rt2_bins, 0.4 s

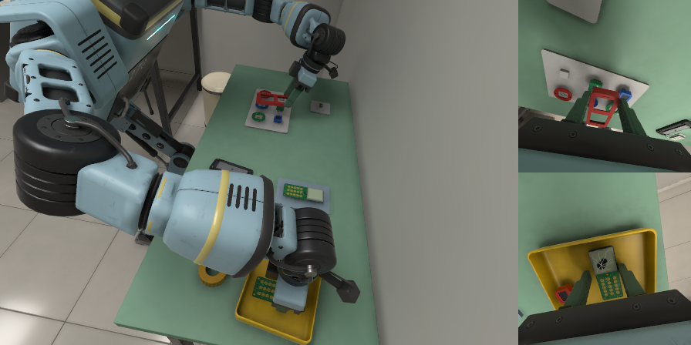R 593 -497 776, 1 0 -100, -10 -99 0, 50. L 530 87 831, -37 -4 -93, 11 -99 -1, 50. Base. Camera 527 -682 1313, -5 66 -75, 98 17 9

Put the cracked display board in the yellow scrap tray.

0 128 128 138 128 128 128 140 128 128 128 128 128 128 153 128 128 128
